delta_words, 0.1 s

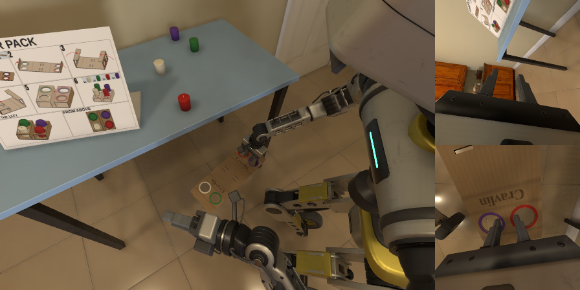R 144 877 533, -12 99 4, -70 -12 70, 28. L -112 491 127, -93 22 31, 22 98 -4, 41. Base. Camera 1336, -1 82 57, 100 2 0

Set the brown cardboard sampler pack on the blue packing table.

R left 38 up 20 near 3 tipaway 3 ccw 4 tipleft 9 close 7 L right 3 down 11 away 10 ccw 2 tipright 6 B500500500
